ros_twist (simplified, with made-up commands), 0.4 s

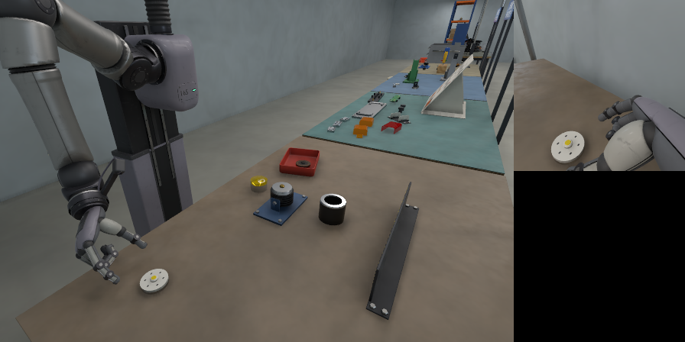R 361 -464 47, 70 24 -67, 32 -95 0, 46, tips 13 -1 105, 13 79 105, 5 36 62, -9 34 55. Base. Camera 734 -656 396, -44 77 -46, 88 48 -2

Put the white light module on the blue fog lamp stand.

twist: {linear: {x: 0.068, y: 0.019, z: -0.062}, angular: {x: 0.00, y: 0.00, z: 0.00}}
gripper: {position: 0.047}
thumb: {thumb_x: 0.000, thumb_y: 0.000, thumb_z: 0.000}
index: {index_x: 0.000, index_y: 0.000, index_z: 0.000}
middle: {middle_x: 0.000, middle_y: 0.000, middle_z: 0.000}
ring: {ring_x: 0.000, ring_y: 0.000, ring_z: 0.000}
cmd_vel: {linear: {x: 0.000, y: 0.000}, angular: {z: 0.000}}
